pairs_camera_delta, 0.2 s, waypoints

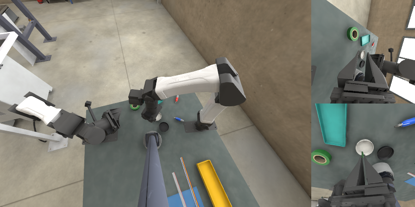R 1 50 613, -2 56 83, 88 40 -26, 6. L -195 34 554, 61 -26 75, 57 -52 -64, 22. Camera 627, 0 -48 -88

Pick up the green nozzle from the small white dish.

R: position x=+0 y=-16 z=+0 rotation rx=-3.1 ry=+5.8 rz=+11.8 grip=-3 | L: position x=+0 y=+0 z=+0 rotation rx=+0.0 ry=+0.0 rz=-0.1
